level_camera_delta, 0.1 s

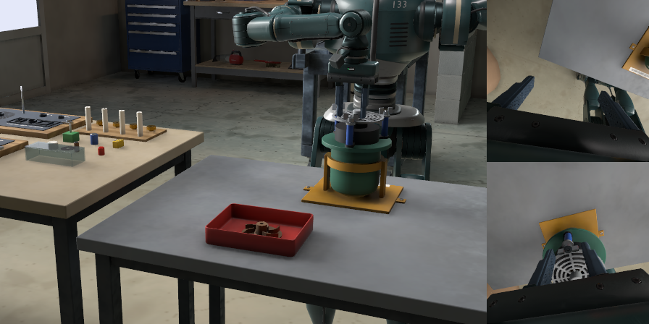R 258 363 1599, 0 100 0, -92 0 39, 46. L 684 289 1665, 0 100 0, -97 0 24, 110. Base. Camera 599, 0 29 96, 100 0 0

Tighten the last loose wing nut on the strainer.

R503500514 L500500500 B500500500
